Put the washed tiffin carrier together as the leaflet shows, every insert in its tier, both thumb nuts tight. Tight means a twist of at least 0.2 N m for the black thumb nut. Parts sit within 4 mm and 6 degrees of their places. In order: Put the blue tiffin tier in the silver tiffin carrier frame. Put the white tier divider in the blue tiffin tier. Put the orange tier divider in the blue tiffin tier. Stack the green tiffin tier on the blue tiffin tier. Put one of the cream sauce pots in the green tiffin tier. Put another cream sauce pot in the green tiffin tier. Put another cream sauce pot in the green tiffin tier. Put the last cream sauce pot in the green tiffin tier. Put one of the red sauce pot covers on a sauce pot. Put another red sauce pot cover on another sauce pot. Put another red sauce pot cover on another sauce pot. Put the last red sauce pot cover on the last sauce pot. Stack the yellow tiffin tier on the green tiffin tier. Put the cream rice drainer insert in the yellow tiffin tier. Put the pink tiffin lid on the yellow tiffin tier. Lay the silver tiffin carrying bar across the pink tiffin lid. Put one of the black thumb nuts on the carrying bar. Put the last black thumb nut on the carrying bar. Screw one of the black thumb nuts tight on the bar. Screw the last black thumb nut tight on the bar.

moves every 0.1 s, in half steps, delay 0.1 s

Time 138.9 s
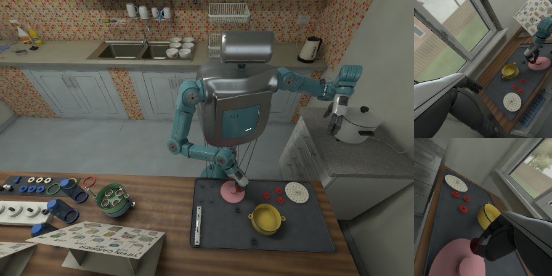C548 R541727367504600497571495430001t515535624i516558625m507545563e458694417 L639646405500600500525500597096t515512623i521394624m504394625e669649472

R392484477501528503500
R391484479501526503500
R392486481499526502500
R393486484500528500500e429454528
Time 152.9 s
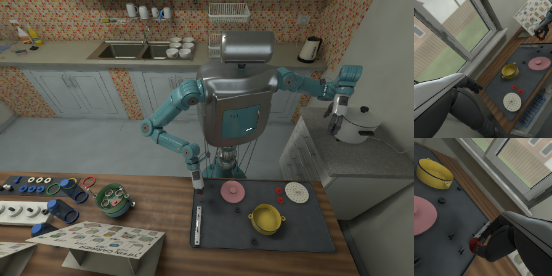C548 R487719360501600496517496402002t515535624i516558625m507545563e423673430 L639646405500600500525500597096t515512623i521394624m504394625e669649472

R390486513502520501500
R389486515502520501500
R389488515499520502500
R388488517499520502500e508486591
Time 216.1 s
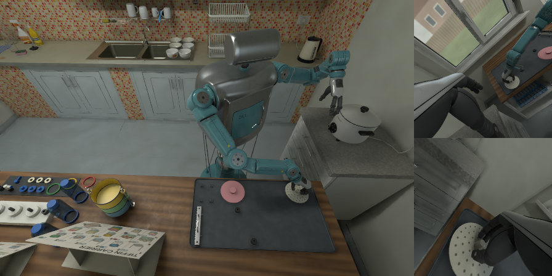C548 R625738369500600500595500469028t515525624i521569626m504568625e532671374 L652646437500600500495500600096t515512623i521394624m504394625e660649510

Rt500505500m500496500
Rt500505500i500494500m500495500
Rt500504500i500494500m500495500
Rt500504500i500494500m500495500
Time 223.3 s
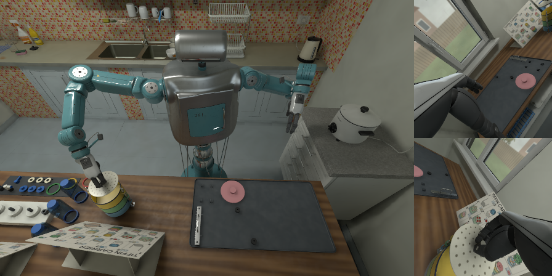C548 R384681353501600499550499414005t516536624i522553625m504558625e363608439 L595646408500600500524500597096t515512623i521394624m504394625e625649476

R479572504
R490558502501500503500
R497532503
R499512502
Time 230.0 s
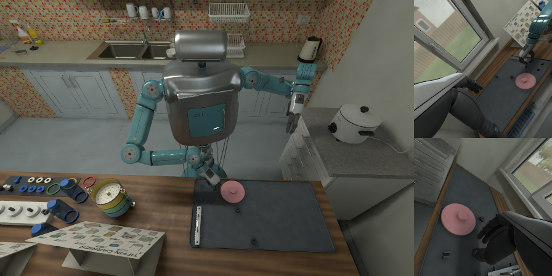C548 R512724368500600500580500440022t516528624i522565626m504565625e419673383 L595646408500600500524500597096t515512623i521394624m504394625e625649476

R599534513500490500500
R596530509500490500500
R581526509
R560518507498496499500
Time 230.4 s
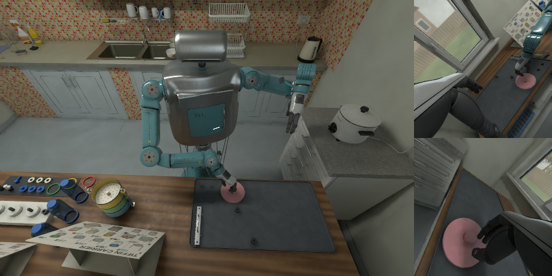C548 R532730371499600500584501445022t516528624i522565626m504565625e439676383 L595646408500600500524500597096t515512623i521394624m504394625e625649476

R531510505
R509504500501498498500
R500500500
hold
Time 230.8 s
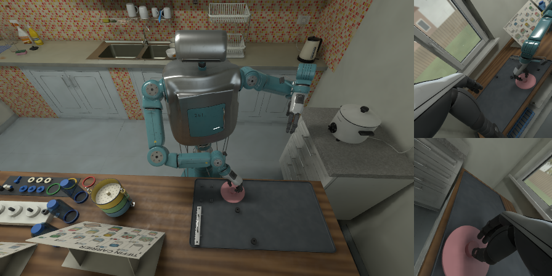C548 R536732371500600500584500446022t516528624i522565626m504565625e442677384 L595646408500600500524500597096t515512623i521394624m504394625e625649476

hold
R498504499t500495500i500505500m500505500
R499508497t500490500i500511500m500511500
R499510497t500488500i500513500m500512500
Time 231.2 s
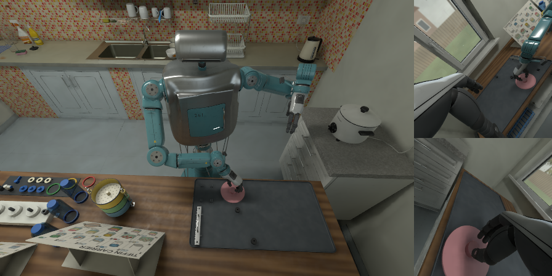C548 R536732371500600500584500446027t515526624i522568626m504568625e442677384 L595646408500600500524500597096t515512623i521394624m504394625e625649476

R500508500
R500508500
R500510500
R500516500
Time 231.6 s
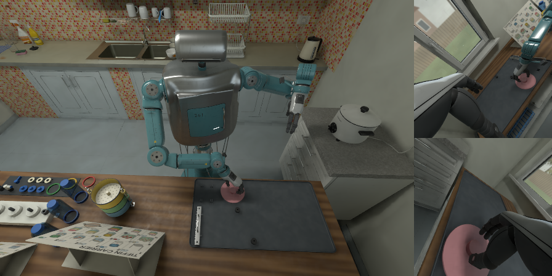C548 R536734371500600500584500446048t515515624i522579626m504578625e442678384 L595646408500600500524500597096t515512623i521394624m504394625e625649476

R500520500
R500522500
R500522500
R500516500
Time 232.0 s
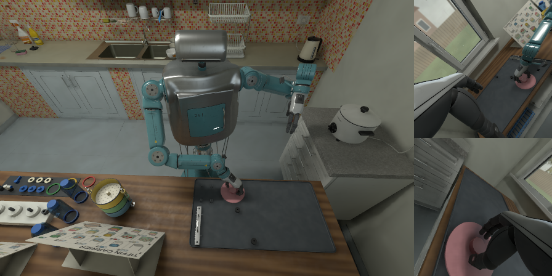C548 R536738371500600500584500446048t515515624i522579626m504578625e443679385 L595646408500600500524500597096t515512623i521394624m504394625e625649476

hold
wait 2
Rt500506500i500495500m500495500
hold
Rt500506500i500494500m500495500
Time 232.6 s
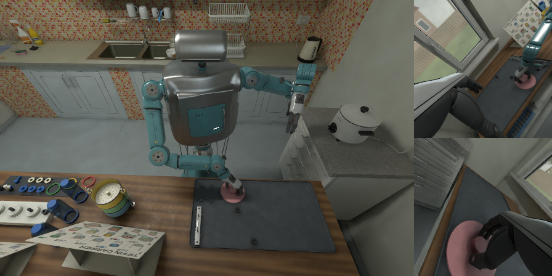C548 R536739371500600500584500447046t515516624i522578626m504577625e443679386 L595646408500600500524500597096t515512623i521394624m504394625e625649476

Rt500504500i500494500m500495500
Rt500504500i500494500m500495500
Ri500494500m500495500
Rt499501500m500494500
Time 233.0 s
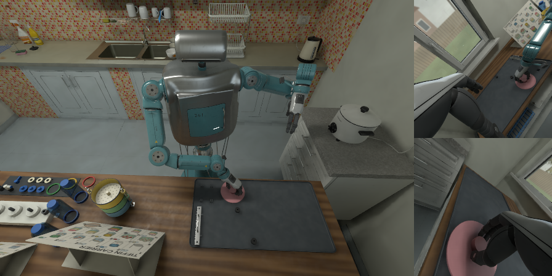C548 R536739371500600500584500446033t516523624i522570626m504570626e443679386 L595646408500600500524500597096t515512623i521394624m504394625e625649476

Rt500503499i499497499m500499499
Rt500511498i499493498m500498499
Rt501519496i499490497m500496498
R500486500t502519495i500489497m500495498e500490491
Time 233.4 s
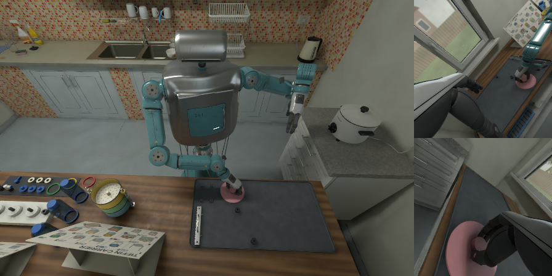C548 R536739371500600500584500446030t515523624i521568626m504568625e443679386 L595646408500600500524500597096t515512623i521394624m504394625e625649476

R500462500t502519495i500487497m501493498
R490436498500502500500i499487496
R473414497500504500500
R450414495500504500500
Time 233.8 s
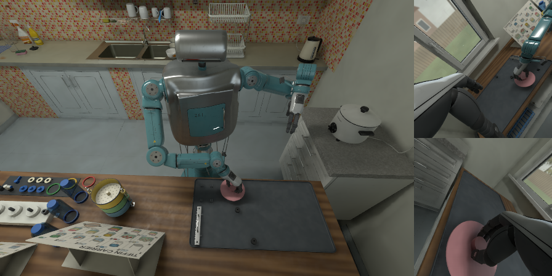C548 R534730371500600500584500446028t515525624i521567626m504568625e442677383 L595646408500600500524500597096t515512623i521394624m504394625e625649476

R425428491500506500500
R409448489499508502500e414472487
R398460488499508502500e405472493
R396466489502508501500e401470502
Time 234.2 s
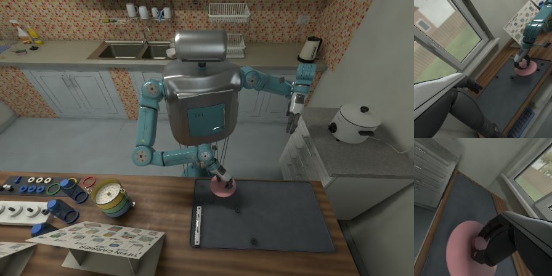C548 R519716369500600499581499442028t515525624i521567625m504568625e428672380 L595646408500600500524500597096t515512623i521394624m504394625e625649476

R394470488502510501500e399468512
R394470488500510500500e400462519
R394470488500510500500e400456524
R396468489502508501500
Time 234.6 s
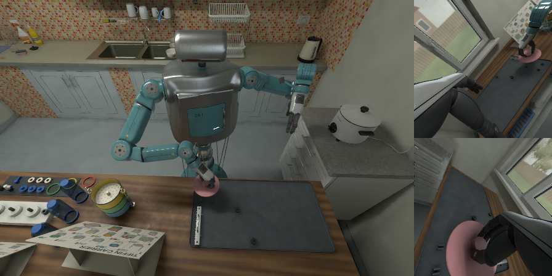C548 R494709366501600499577499436028t515525624i521567625m504568625e401663383 L595646408500600500524500597096t515512623i521394624m504394625e625649476

R396468487502508501500
R396470487500508500500
R396470489499510502500
R396470489499510502500
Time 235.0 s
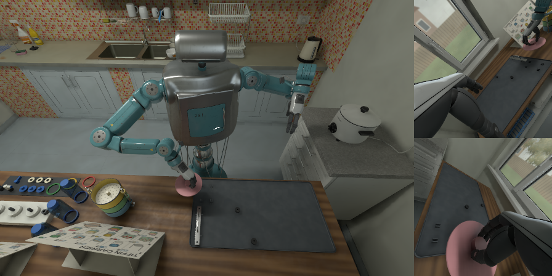C548 R475703364501600500573499432028t515525624i521567625m504568625e386653390 L595646408500600500524500597096t515512623i521394624m504394625e625649476

R396470489502510501500
R396468489502508501500
R396468489500508500500
R395470487500510500500
